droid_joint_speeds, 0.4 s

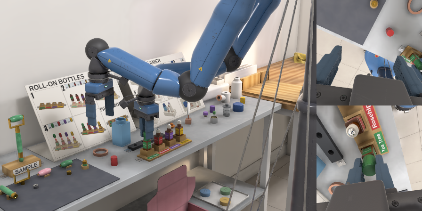R joints -42 25 65 0 -90 160, 453 123 88, 0 0 -100, -88 47 0, 24. L joints 12 18 97 0 -115 -12, 522 309 207, 0 0 -100, 0 -100 0, 94. Torso joints 818. Base. Camera -252 1427 681, 43 -85 -31, -90 -45 -1

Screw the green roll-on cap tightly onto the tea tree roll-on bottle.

[0.00, 0.00, 0.01, 0.00, 0.00, 0.24, 1.00, 0.00, 0.00, 0.00, 0.00, 0.00, 0.00, 0.00, 0.000, 0.000, 0.000, 0.000]
